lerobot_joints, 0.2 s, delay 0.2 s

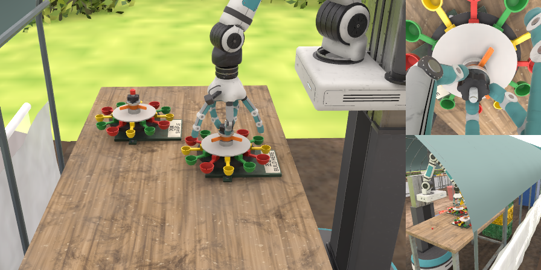R joints -26 16 134 1 31 109, 392 169 122, -1 0 -100, 11 -99 -1, 32, tips 0 -23 145, 89 -29 145, 16 20 146, -15 18 145, -89 -29 145. Torso joints 725. Base. Camera 462 1385 722, 0 -89 -46, -100 1 -1
{"j1.pos": -26.3, "j2.pos": 15.6, "j3.pos": 133.6, "j4.pos": 1.1, "j5.pos": 31.1, "j6.pos": 108.9, "grip.pos": 20, "thumb_x.pos": 0.0, "thumb_y.pos": -23.2, "thumb_z.pos": 145.3, "index_x.pos": 89.3, "index_y.pos": -29.2, "index_z.pos": 144.7, "middle_x.pos": 16.4, "middle_y.pos": 20.1, "middle_z.pos": 145.7, "ring_x.pos": -14.7, "ring_y.pos": 17.7, "ring_z.pos": 145.5, "little_x.pos": -89.4, "little_y.pos": -28.9, "little_z.pos": 144.6, "t1.pos": 725.0, "forward.pos": 0.0, "left.pos": 0.0, "turn_left.pos": 0.0}

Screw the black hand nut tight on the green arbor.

{"j1.pos": -26.3, "j2.pos": 15.4, "j3.pos": 133.8, "j4.pos": 0.5, "j5.pos": 30.5, "j6.pos": 158.6, "grip.pos": 11, "thumb_x.pos": 1.0, "thumb_y.pos": -11.2, "thumb_z.pos": 139.3, "index_x.pos": 88.9, "index_y.pos": -29.1, "index_z.pos": 144.9, "middle_x.pos": 5.4, "middle_y.pos": 11.1, "middle_z.pos": 139.7, "ring_x.pos": -5.7, "ring_y.pos": 15.7, "ring_z.pos": 142.5, "little_x.pos": -89.5, "little_y.pos": -28.8, "little_z.pos": 144.5, "t1.pos": 725.1, "forward.pos": 0.0, "left.pos": -0.3, "turn_left.pos": 0.0}
